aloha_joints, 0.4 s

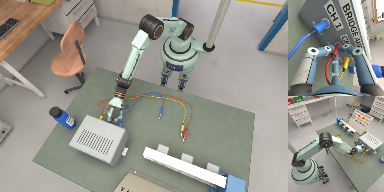R joints 22 44 92 -41 -33 88, 719 -210 74, 91 0 -42, 21 -86 47, 11, tips 0 -13 145, 11 6 144, -14 6 145. Torso joints 292. Base. Camera 955 168 1005, -43 -24 -87, -38 92 -7
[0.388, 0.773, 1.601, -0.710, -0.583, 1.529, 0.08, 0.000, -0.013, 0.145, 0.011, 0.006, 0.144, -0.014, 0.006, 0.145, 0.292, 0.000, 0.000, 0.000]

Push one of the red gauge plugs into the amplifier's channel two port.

[0.389, 0.769, 1.609, -0.712, -0.585, 1.528, 0.00, 0.000, -0.005, 0.142, 0.001, 0.000, 0.140, -0.002, 0.001, 0.140, 0.292, 0.000, 0.000, 0.000]
